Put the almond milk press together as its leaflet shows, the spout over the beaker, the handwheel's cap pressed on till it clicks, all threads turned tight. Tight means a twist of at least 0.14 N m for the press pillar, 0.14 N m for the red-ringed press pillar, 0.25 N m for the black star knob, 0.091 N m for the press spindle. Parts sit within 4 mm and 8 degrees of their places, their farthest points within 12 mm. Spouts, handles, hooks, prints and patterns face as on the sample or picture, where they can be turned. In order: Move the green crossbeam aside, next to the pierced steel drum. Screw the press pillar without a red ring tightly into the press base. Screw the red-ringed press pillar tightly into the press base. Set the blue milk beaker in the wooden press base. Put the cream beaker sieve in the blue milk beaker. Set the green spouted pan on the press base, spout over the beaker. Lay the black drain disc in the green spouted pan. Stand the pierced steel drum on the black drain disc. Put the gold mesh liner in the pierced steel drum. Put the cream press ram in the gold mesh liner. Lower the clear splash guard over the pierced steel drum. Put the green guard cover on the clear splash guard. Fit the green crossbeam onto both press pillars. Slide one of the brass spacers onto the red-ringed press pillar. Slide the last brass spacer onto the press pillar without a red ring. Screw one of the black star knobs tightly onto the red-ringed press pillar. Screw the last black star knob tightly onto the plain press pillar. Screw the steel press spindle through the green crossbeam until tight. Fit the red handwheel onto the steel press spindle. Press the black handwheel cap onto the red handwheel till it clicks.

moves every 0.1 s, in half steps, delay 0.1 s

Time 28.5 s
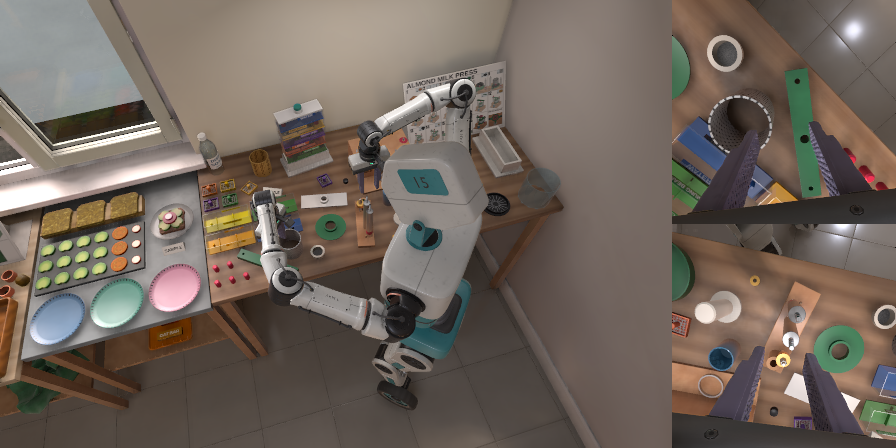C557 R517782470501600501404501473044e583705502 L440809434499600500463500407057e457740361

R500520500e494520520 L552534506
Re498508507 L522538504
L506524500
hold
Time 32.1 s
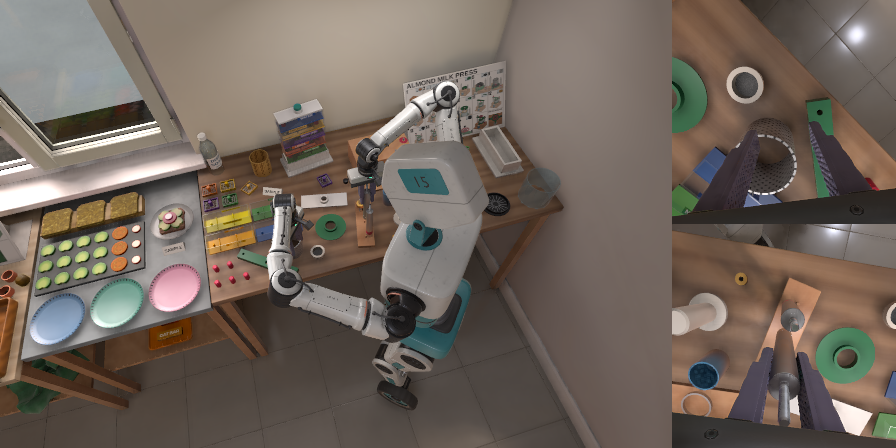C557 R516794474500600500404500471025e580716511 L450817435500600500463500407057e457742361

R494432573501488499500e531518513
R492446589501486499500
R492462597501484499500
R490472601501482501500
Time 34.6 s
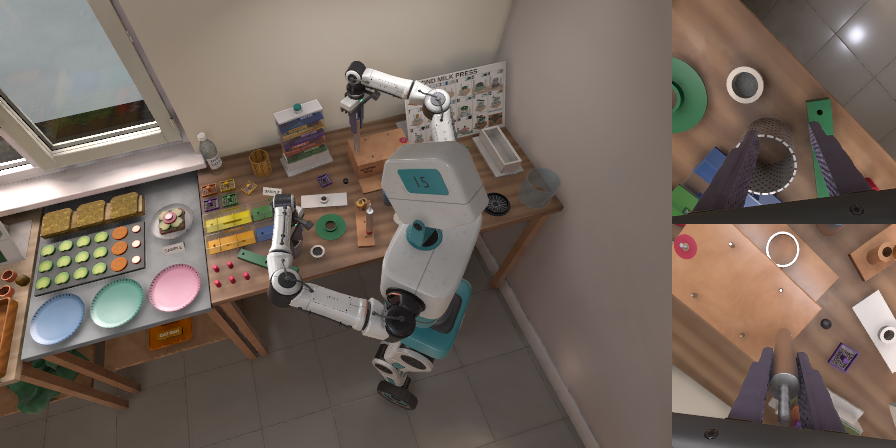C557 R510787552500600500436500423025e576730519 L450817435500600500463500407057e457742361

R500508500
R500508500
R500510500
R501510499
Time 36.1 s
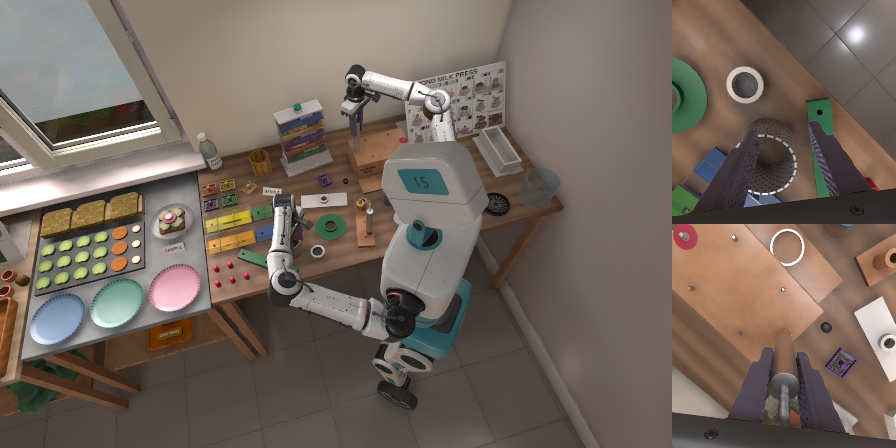C557 R509791552500600500432500426025e577731520 L450817435500600500463500407057e457742361

R501500499500604500500
R501500499500604500500e501496499
R501500499500602500500
R500500500500602500500
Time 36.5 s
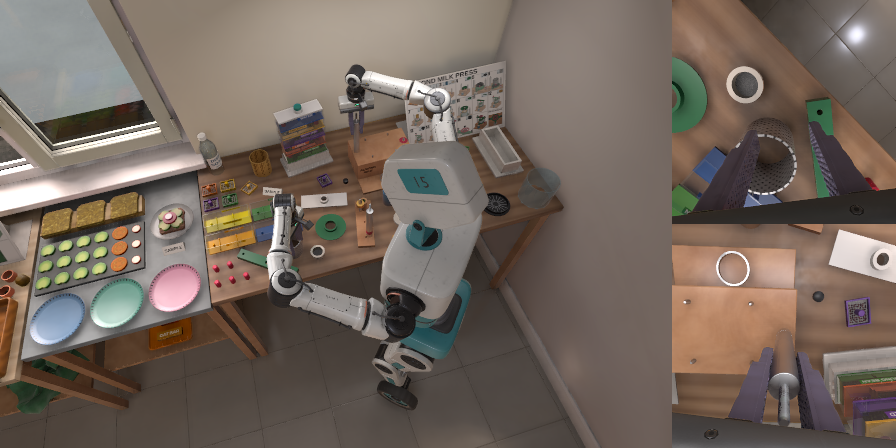C557 R509791552500600500400500495025e577729519 L450817435500600500463500407057e457742361

R500500500500604500500
R500500500500604500500
R500500500500604500500e499494496
R500500500500604500500
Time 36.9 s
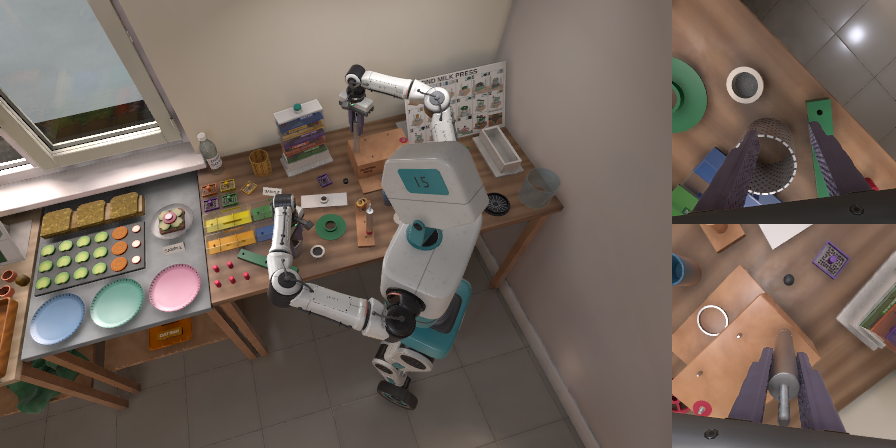C557 R510791552500600500425500567025e576727518 L450817435500600500463500407057e457742361

R500500500500604500500
R500500500500602500500
R499500501500602500500
R499500501500604500500
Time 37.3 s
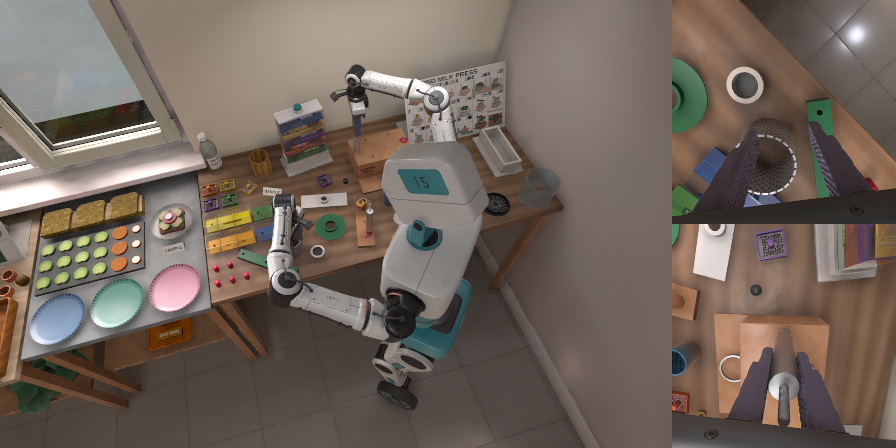C557 R510791552500600500494500600025e575725516 L450817435500600500463500407057e457742361

R499500501500604500500e497492494
R499500501500604500500
R500500503500604500500
R500500503500602500500
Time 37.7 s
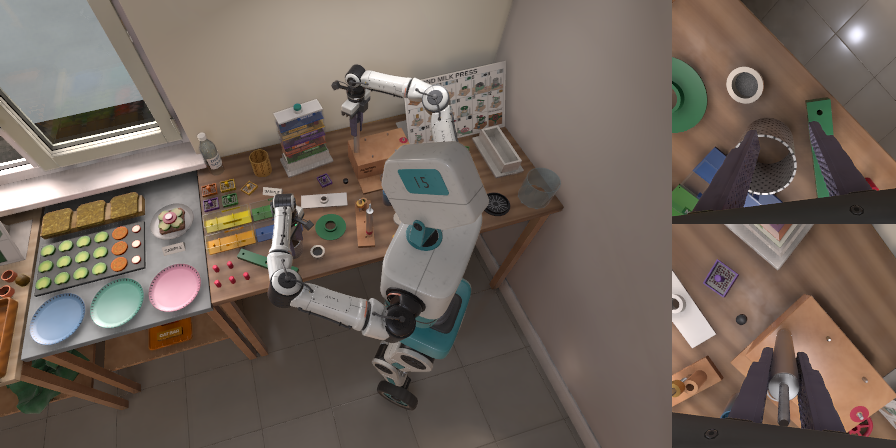C557 R510791552500600500566500575025e574722515 L450816435500600500463500407057e457742361

R500500503500602500500
R500500503500604500500e497492494
R501500501500604500500e503502503
R501500501500604500500
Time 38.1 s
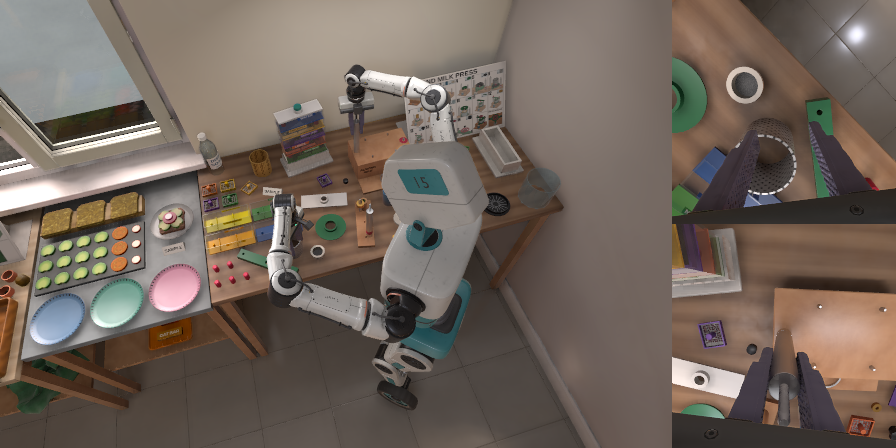C557 R509791552500600500600500497025e574720513 L450816435500600500463500407057e457742361

R501500501500604500500e501502501
R501500501500604500500
R501500501500602500500e501500499
R501500501500602500500e501502501
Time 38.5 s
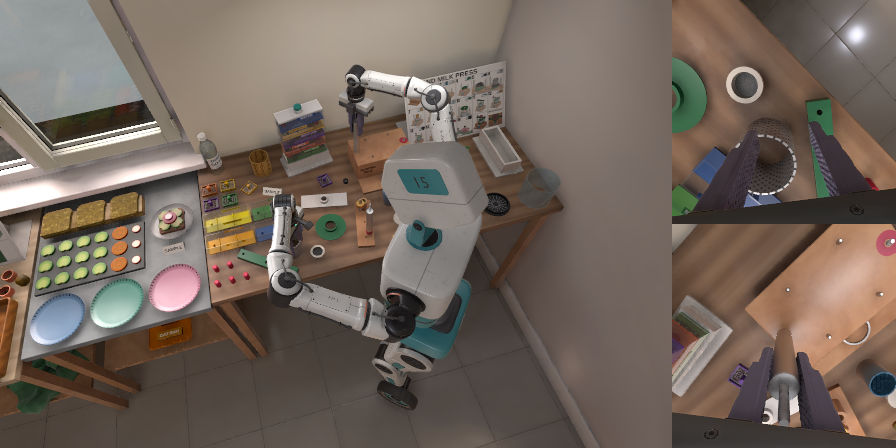C557 R509791552500600500575500434025e573719513 L450817435500600500463500407057e457742361

R503500500500604500500
R503500500500604500500
R503502500500596500510
R503500500500560500500
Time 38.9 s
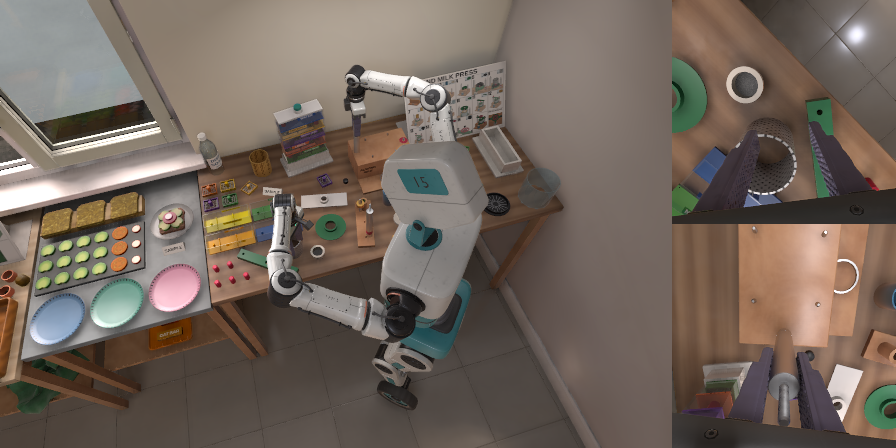C557 R509791552500600500508500400025e573718512 L450817435500600500463500407057e457742361

R503500500500522500500
hold
hold
hold
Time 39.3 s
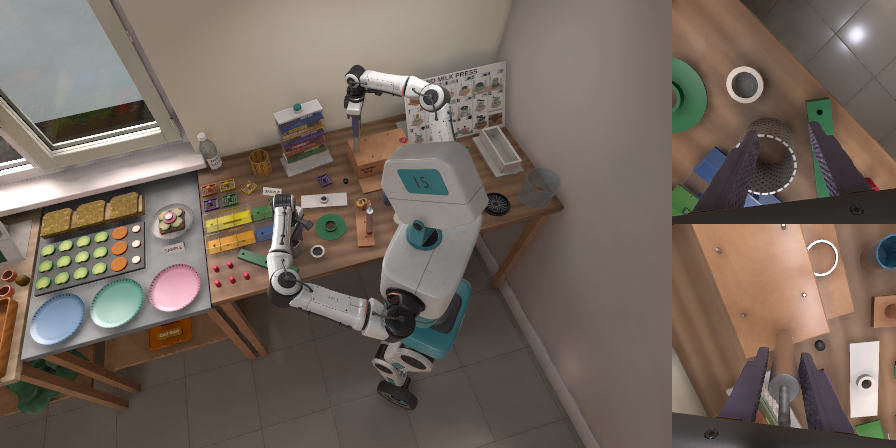C557 R510791552500600500480500402035e572716511 L450817435500600500463500407057e457742361

hold
hold
hold
R500500500500454500500e507512510
R500500500500408500500
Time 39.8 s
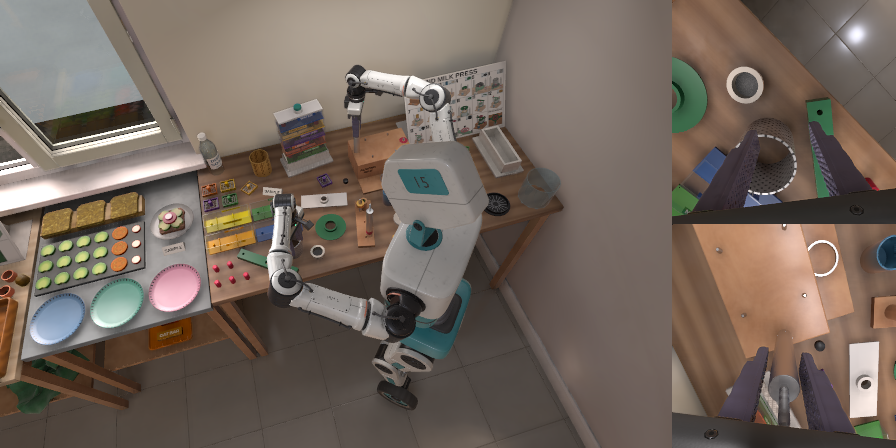C557 R510791552500600500485500401035e572716511 L450817435500600500463500407057e457742361

R500502500500394500500
R499502501500392500500
R500500500500392500500
R500500500500392500500
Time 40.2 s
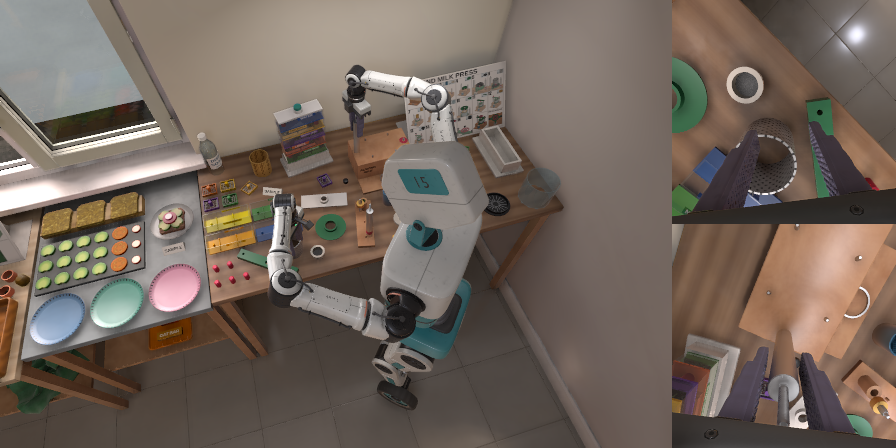C557 R510791552500600500561500421035e574720513 L450817435500600500463500407057e457742361

R500500500501392499500e507518513
R500500500500392500500
R500502500500392500500
R500502500500392500500
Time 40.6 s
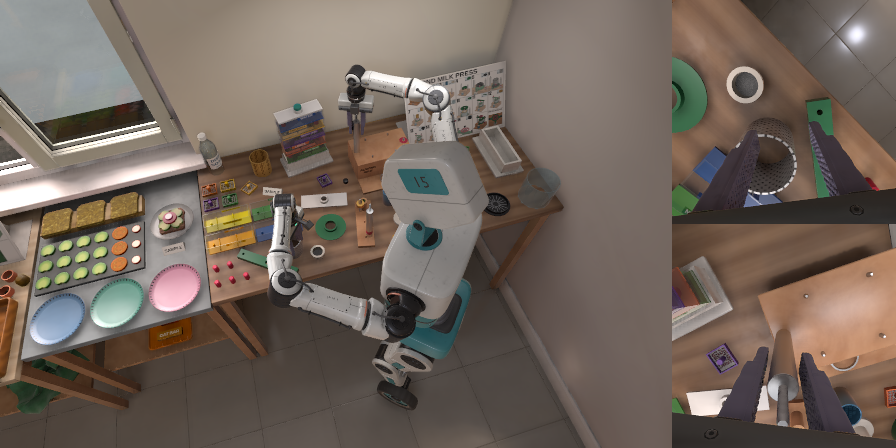C557 R510791552500600500600500500035e575724516 L450817435500600500463500407057e457742361

R499500499500390500500
R497498500500392500500
R500500500500392500500e505516509
R500502500500392500500
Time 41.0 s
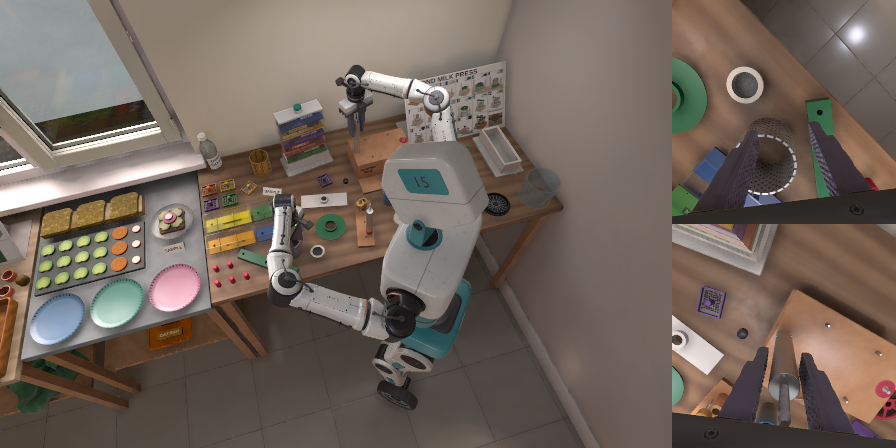C557 R509791552500600500575500566035e576725517 L450817435500600500463500407057e457742361

R501500501500392500500
R500500500500392500500
R500500500500392500500
R500500500500392500500e503514506
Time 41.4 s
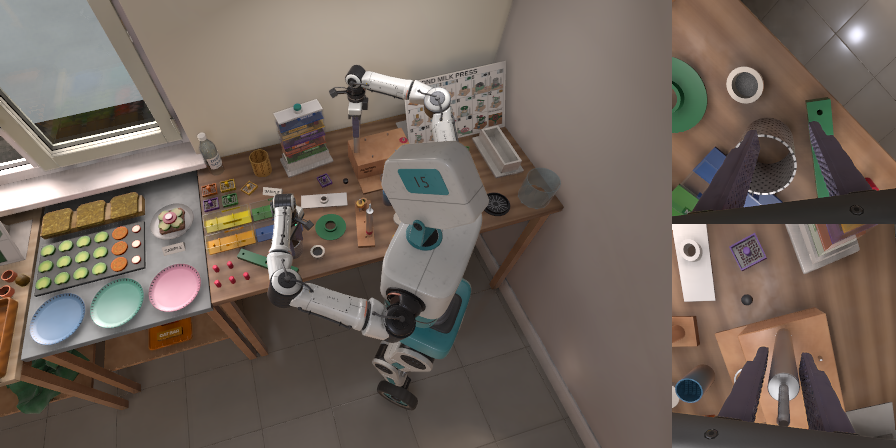C557 R510791552500600500503500600035e576728518 L450817435500600500463500407057e457742361

R500500500500392500500
R500500500500392500500
R500500500500390500500
R500500500500390500500e500512506
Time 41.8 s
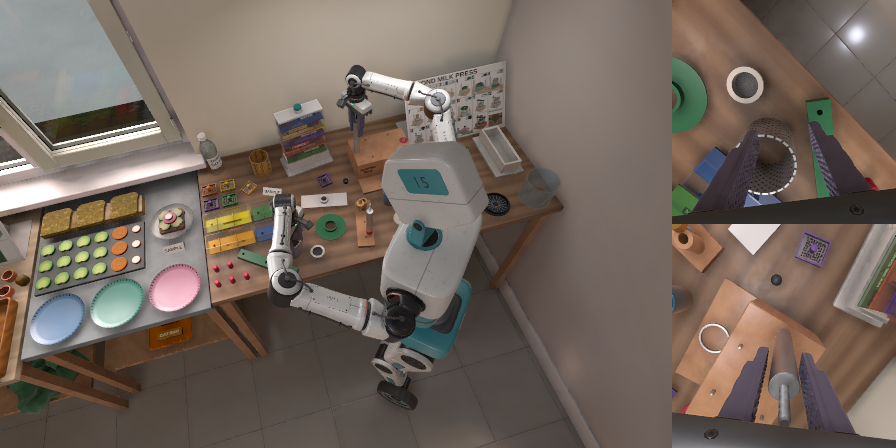C557 R510791552500600500429500570035e577730519 L450816435500600500463500407057e457742361

R500500500500392500500
R500500500500392500500
R500500500501392499500
R500500500501392499500
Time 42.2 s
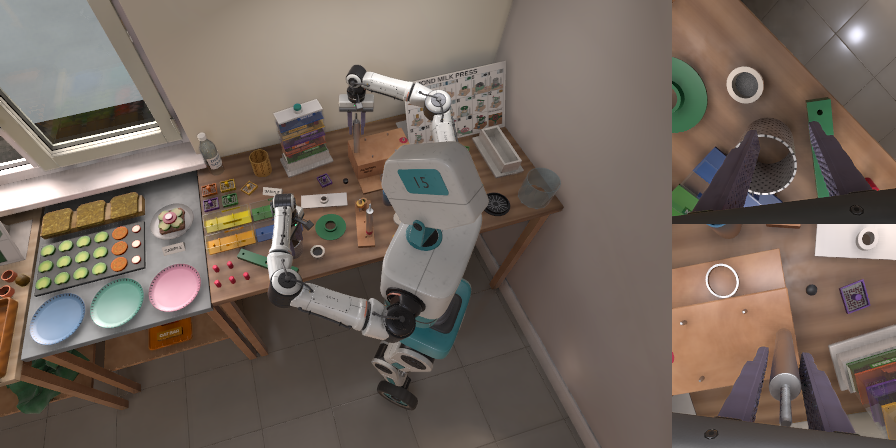C557 R510791552499600500400499496035e577732520 L450817435500600500463500407057e457742361

R500500500500392500500
R500500500500400500500
R500500500500438500500
R500500500500478500500
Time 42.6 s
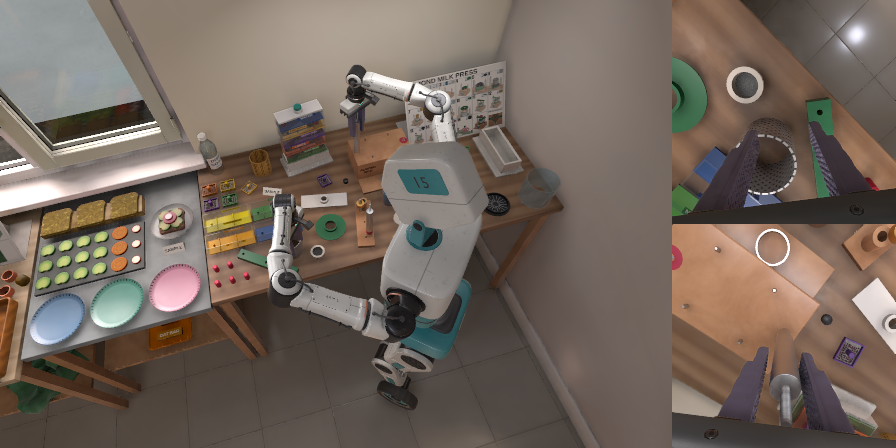C557 R510791552499600500430500429035e577733520 L450816435500600500463500407057e457742361

hold
R500500500501500499485
hold
hold
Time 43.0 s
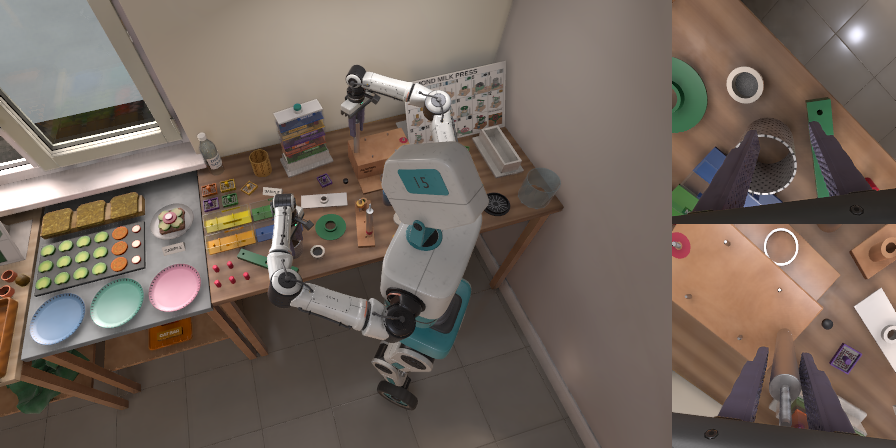C557 R510791552500600500433500426035e577733520 L450817435500600500463500407057e457742361

hold
hold
hold
R500500500500544500493
R500500500500588500500
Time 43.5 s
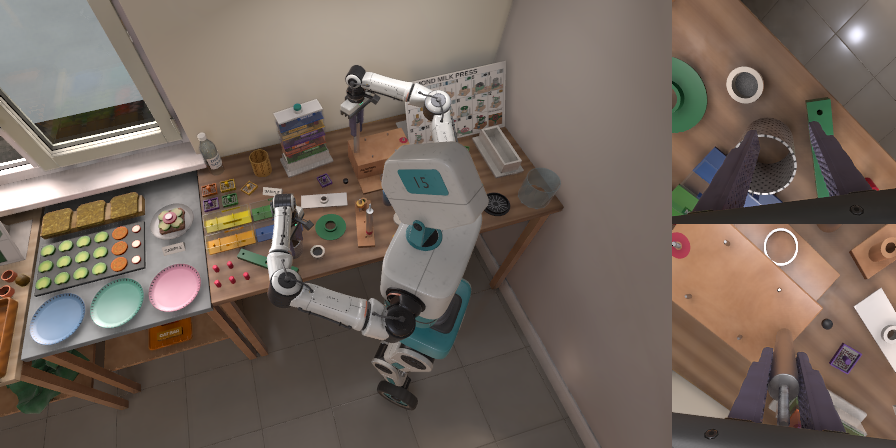C557 R509791552500600500433500426026e577733520 L450817435500600500463500407057e457742361

R500500500499602501500
R500500500499604501500
R500500500499604501500
R500500500499604501500e500496500
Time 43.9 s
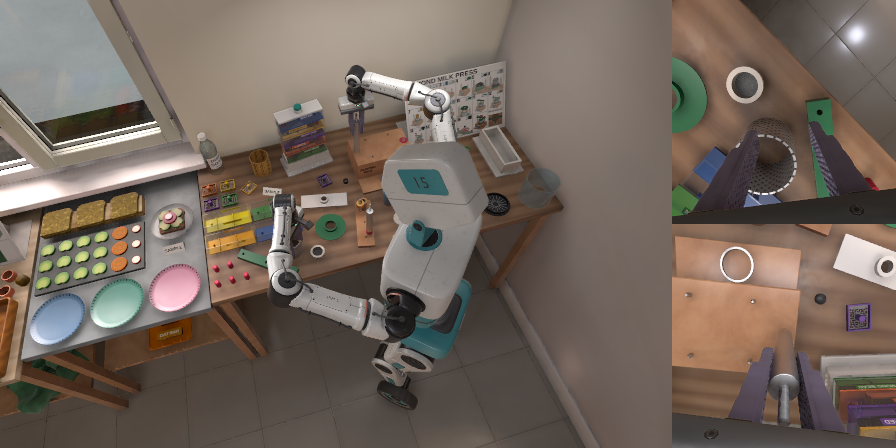C557 R509791552500600500401500488025e577730519 L450817435500600500463500407057e457742361

R500500500499604501500
R500500500499604501500
R500500500499604501500
R500500500501604501500e503494497
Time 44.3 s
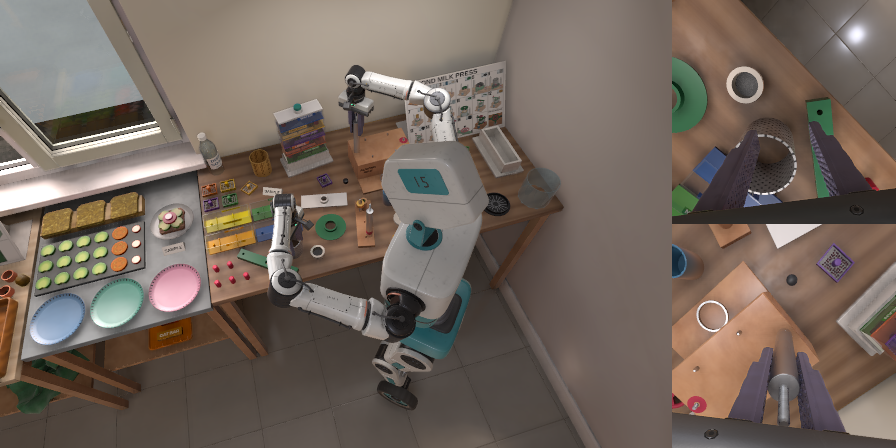C557 R509791552500600500421500562025e576729519 L450817435500600500463500407057e457742361

R500500500501604501500
R500500500501604501500
R500500500501604501500
R501500501501604501500
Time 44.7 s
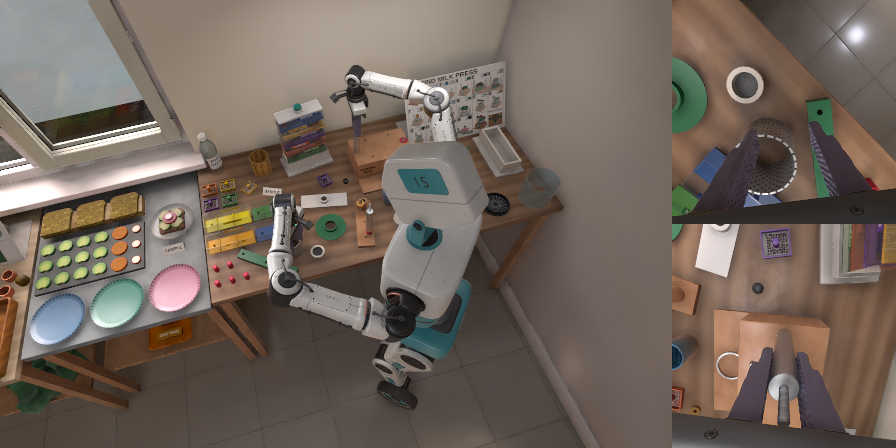C557 R509791552501600500498500600025e575726517 L450817435500600500463500407057e457742361

R501500501501604501500e502492496
R500500500501604501500
R500500500501604501500
R500500500501604501500
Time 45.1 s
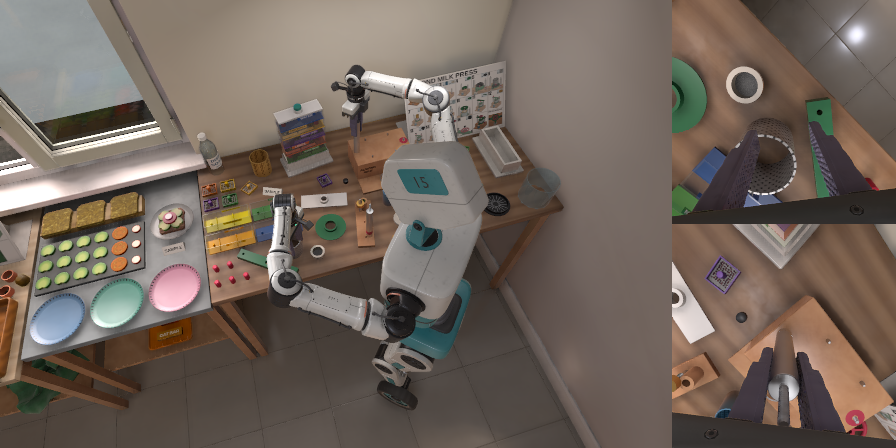C557 R509791552500600499570500572025e575723516 L450817435500600500463500407057e457742361

R501500501501604501500
R501500501501602501500e499490496
R500500500501602499500
R500500500501604499500
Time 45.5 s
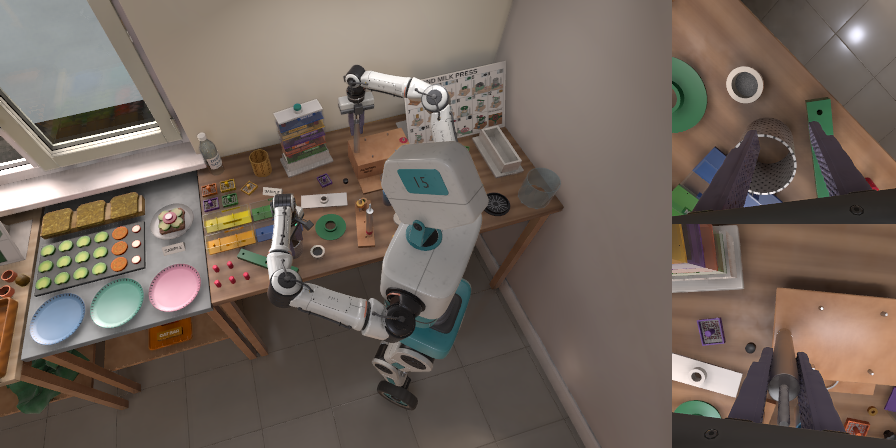C557 R509791552500600499599500512025e574722514 L450817435500600500463500407057e457742361

R501500501501604499500e498490491
R501500501501604499500e501498499
R501500501501604499500
R501500501501600499500e500500500
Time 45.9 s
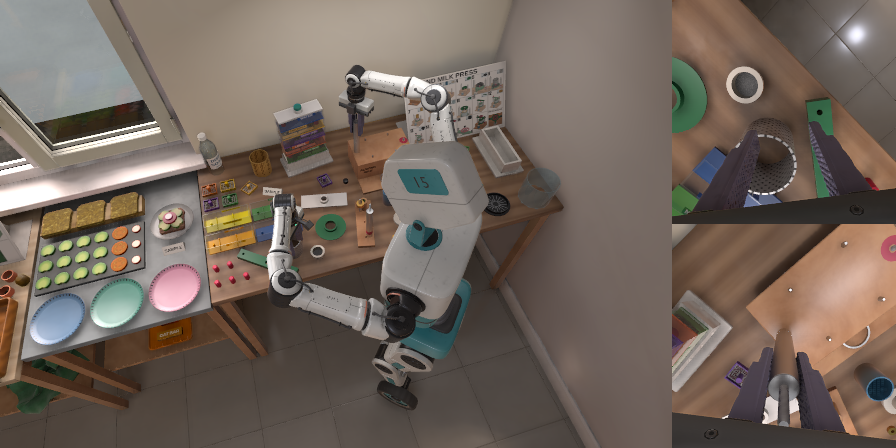C557 R509791552500600500579500438025e574720513 L450817435500600500463500407057e457742361

R500500500501576499500
R501500501500550500500
R501500501500536500500
R500500500501534499500
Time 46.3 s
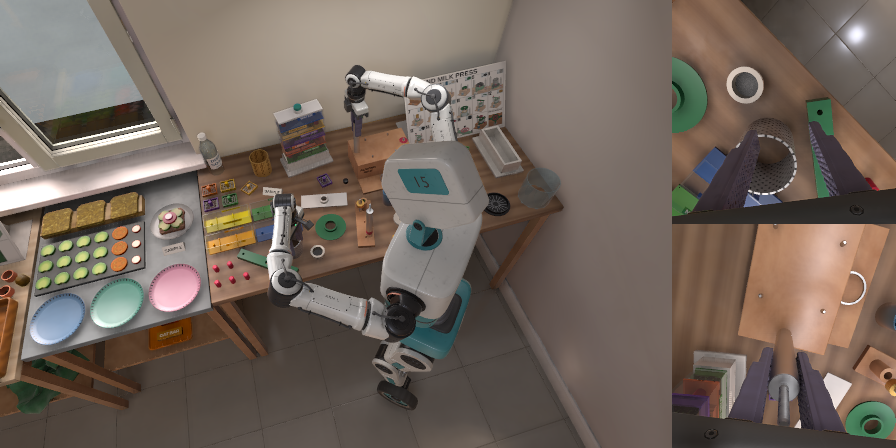C557 R509791552499600500532500405025e574719513 L450817435500600500463500407057e457742361

R500500500500534500500
R501500501500538500500
R500500500500562500500e496496496
R500500500500582500510
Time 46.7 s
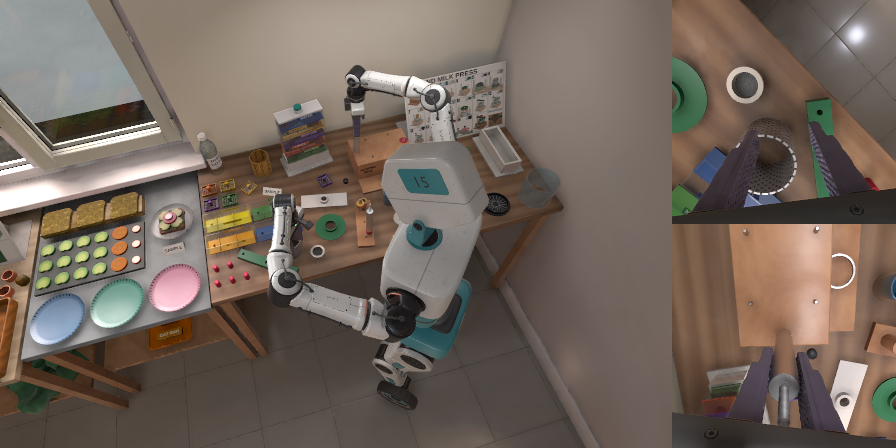C557 R509791552499600500505500400025e573718512 L450817435500600500463500407057e457742361

R500500500500558500500
R500500500500522500500
hold
hold
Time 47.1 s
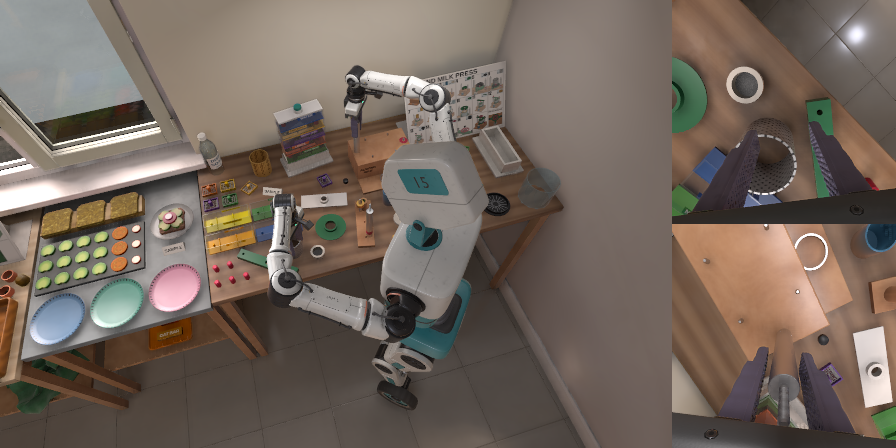C557 R509791552500600500465500406035e572717511 L450816435500600500463500407057e457742361

hold
R500500500500456500500
R500500500500412500500
R501500501500396500500
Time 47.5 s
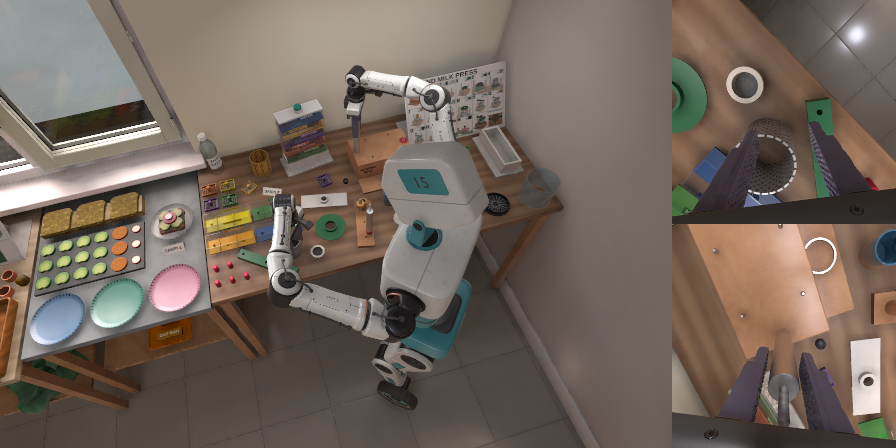C557 R509791552500600500487500401035e572717511 L450817435500600500463500407057e457742361

R500500500501396499500e508518514
R500502500501396499500
R500502500500396500500
R500500500500396500500
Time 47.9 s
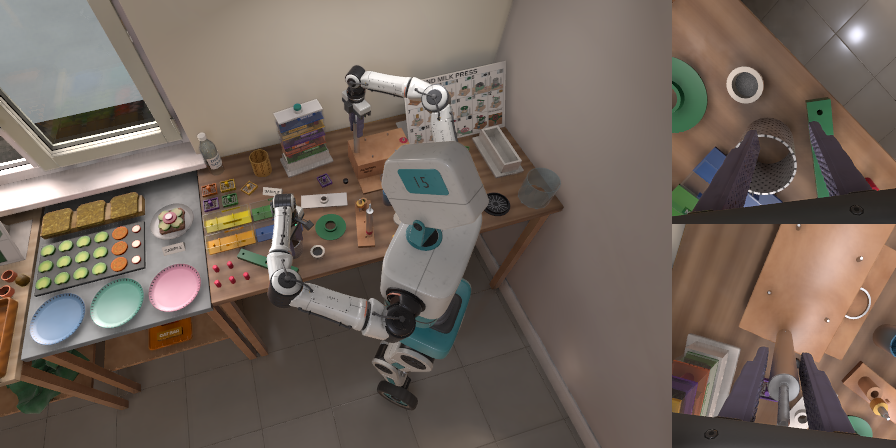C557 R510791552500600500561500421035e574721514 L450817435500600500463500407057e457742361

R500500500500396500500
R500500500500396500500
R500500500500396500500e505516512
R500500500500396500500
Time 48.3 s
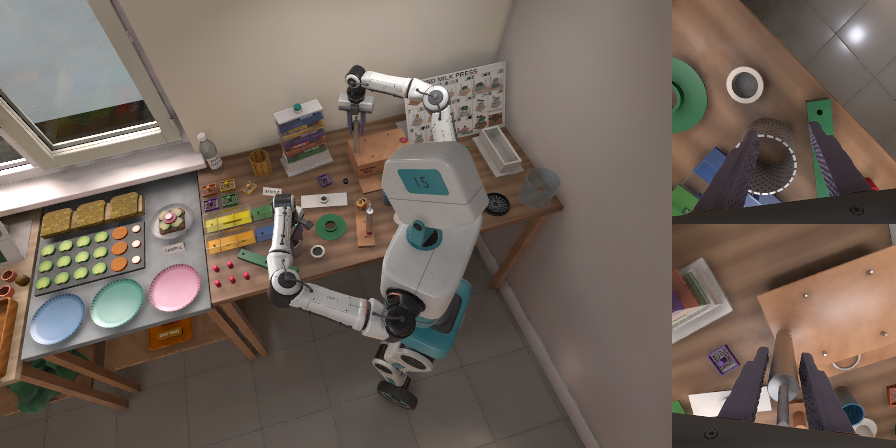C557 R509791552500600500599500488035e575723515 L450817435500600500463500407057e457742361

R500500500500396500500
R500500500500396500500
R500500500500396500500
R500500500500396500500e504516507
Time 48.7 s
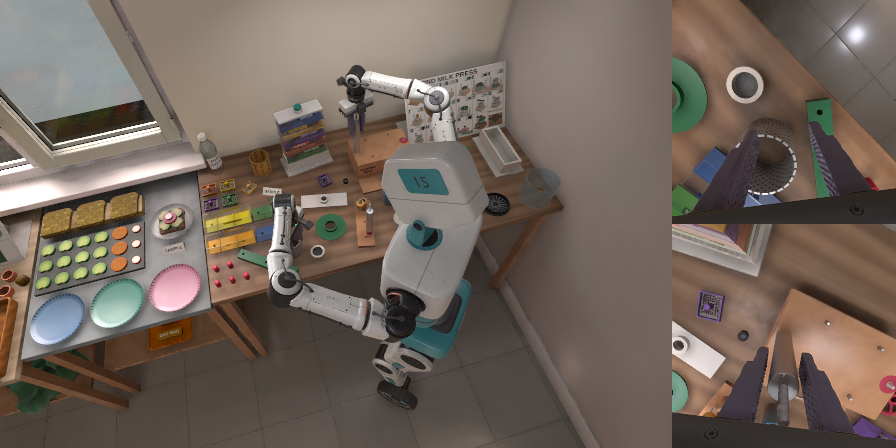C557 R509791552500600500572500569035e576726517 L450817435500600500463500407057e457742361

R500500500500396500500
R500500500500396500500
R500500500500398500500
R500500500500396500500
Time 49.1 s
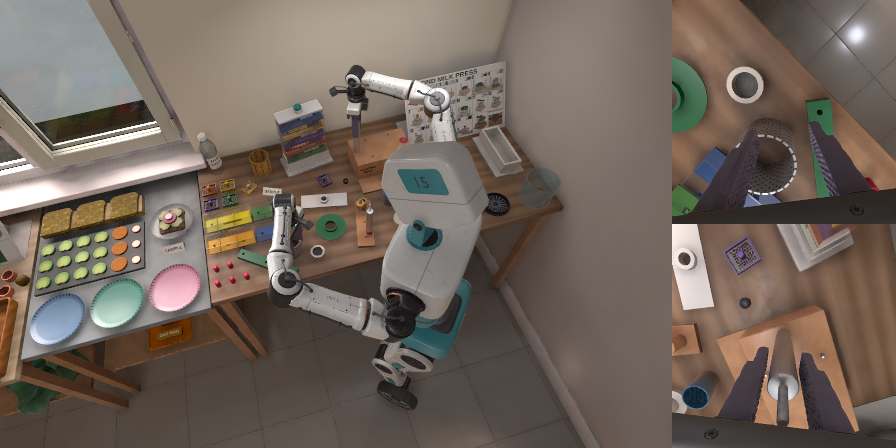C557 R510791552500600500503500600035e576729519 L450816435500600500463500407057e457742361

R500500500500396500500e504514507
R500500500500396500500
R500502500500396500500
R500500500500396500500
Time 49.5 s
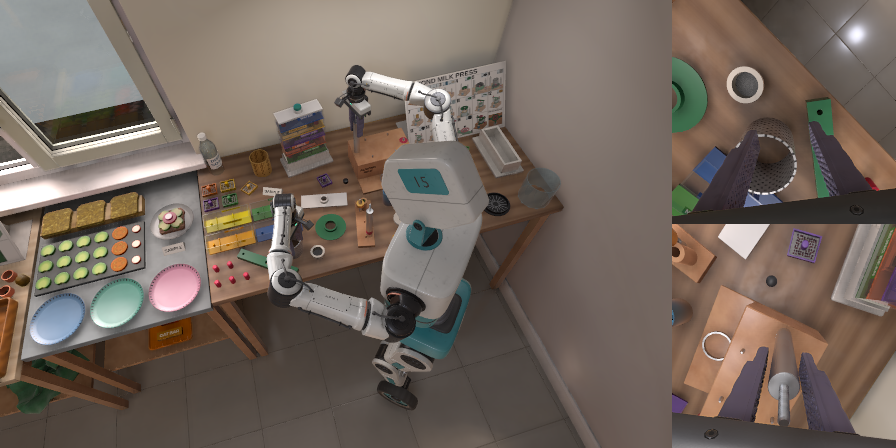C557 R510791552500600500438500579035e577731520 L450816435500600500463500407057e457742361

R500500500500396500500
R500500500500396500500
R500500500500396500500
R500500500500396500500
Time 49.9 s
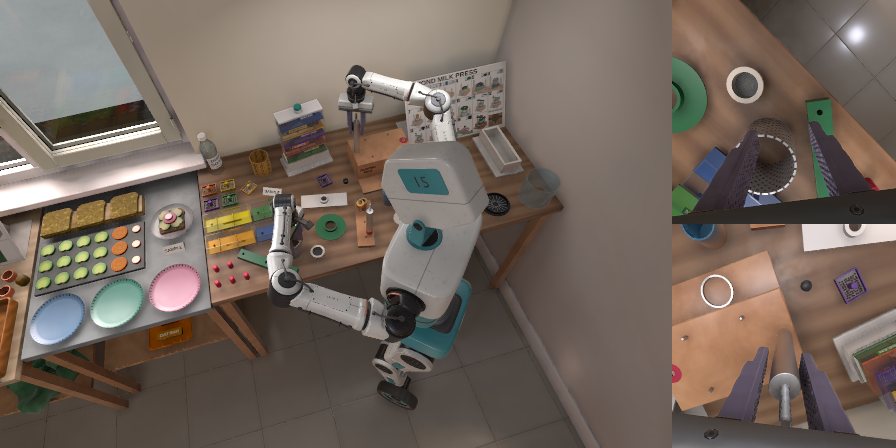C557 R510791552500600500401500512035e577732520 L450817435500600500463500407057e457742361

R500500500500396500500
R500500500501396499500
R500500500501404499500
R500500500500440500500
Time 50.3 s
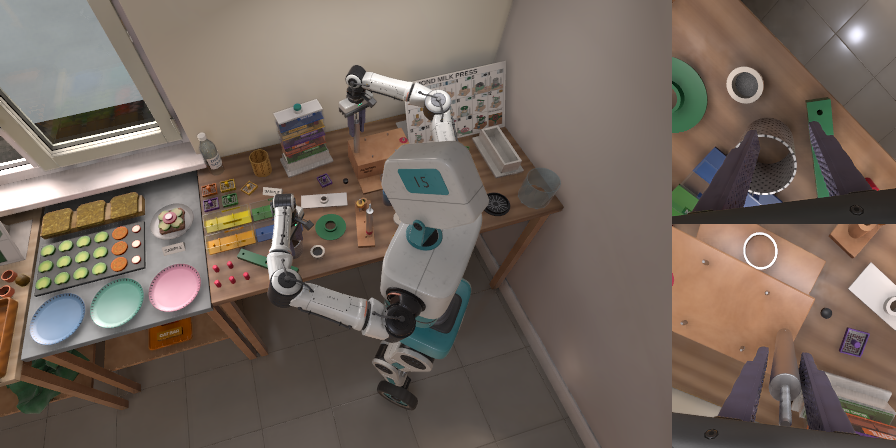C557 R510791552500600500421500438035e577732520 L450817435500600500463500407057e457742361

hold
R500500500500498500500
R500500500500500500485
hold
hold
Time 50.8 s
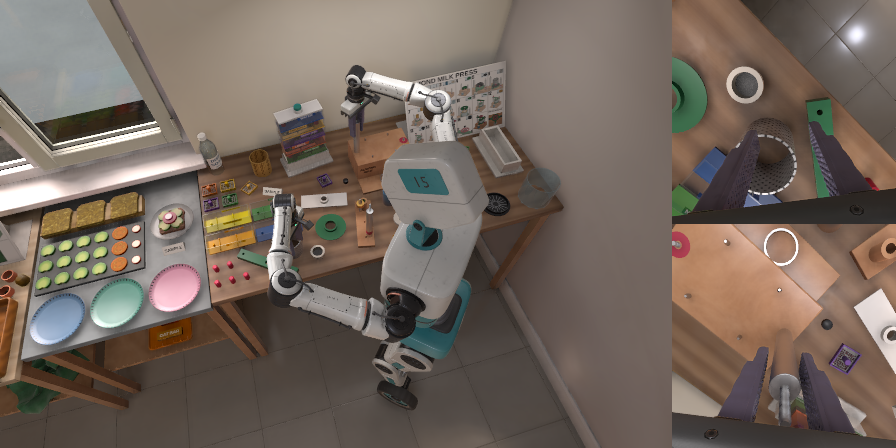C557 R510791552500600500433500425035e577732520 L450817435500600500463500407057e457742361

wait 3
R500500500500500500493
hold
hold
R500500500500544500500
R500500500500588500500
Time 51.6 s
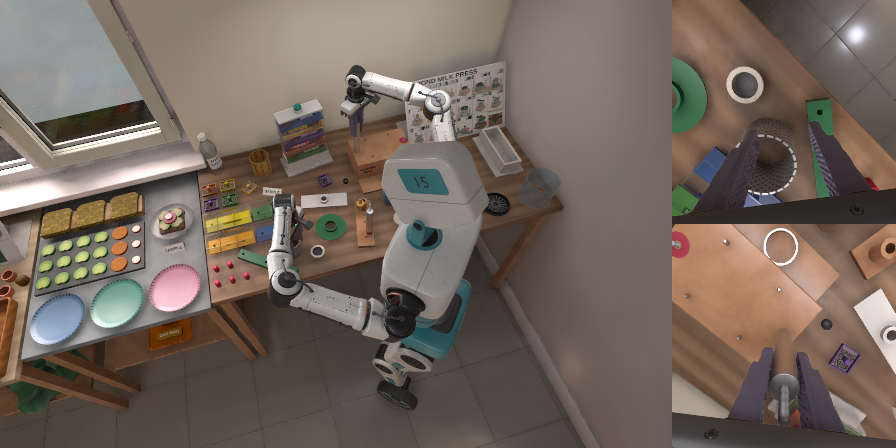C557 R509791552500600500433500426025e577732520 L450817435500600500463500407057e457742361

R500500500500602500500e499496499
R500500500500602500500
R500500500500604500500
R500500500500604500500
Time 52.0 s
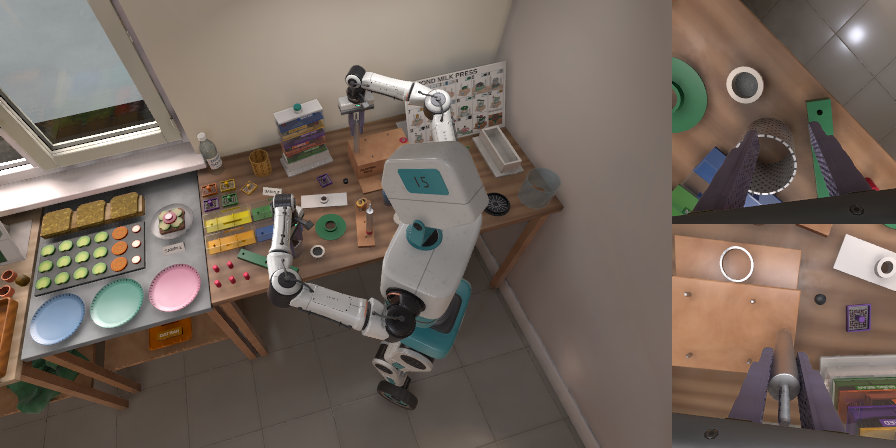C557 R509791552500600500401500487025e577731520 L450817435500600500463500407057e457742361

R500500500500604500500
R500500500500604500500e500496497
R500500500500604500500
R500500500500604500500
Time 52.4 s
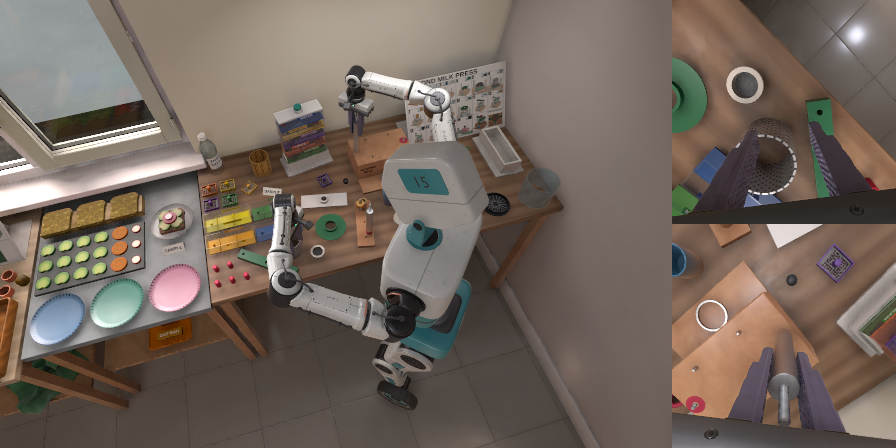C557 R509791552500600500421500561025e577729519 L450817435500600500463500407057e457742361

R500500500500604500500
R500500500500600500500
R500500500500576500500
R500500500500548500500e503502500
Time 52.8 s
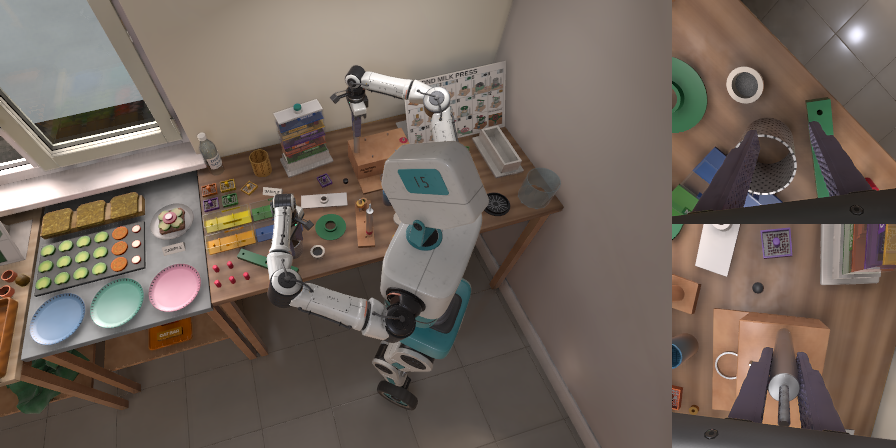C557 R509791552500600500486500599025e576727518 L450817435500600500463500407057e457742361

R500500500500536500500
R500500500500534500500
R500500500501534501500
R500500500501540501500
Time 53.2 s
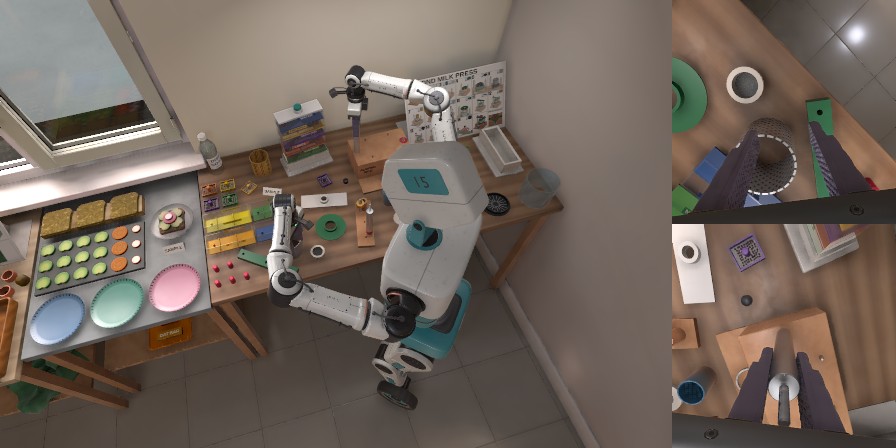C557 R510791552500600500522500598025e576726517 L450816435500600500463500407057e457742361

R500500500500564500500
R500500500500588500500
R500500500501600501500
R500500500501604501500e500490494
